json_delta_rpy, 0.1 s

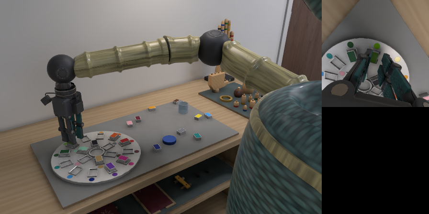R 712 294 61, 0 0 -100, 59 -81 0, 25. Camera -166 452 578, 78 -44 -44, -49 -87 0

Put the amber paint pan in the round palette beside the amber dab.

{"arm": {"position": {"x": 6.1, "y": -19.5, "z": 2.0}, "rotation": {"roll": -0.1, "pitch": 0.0, "yaw": 2.0}, "grip": 0.28}}
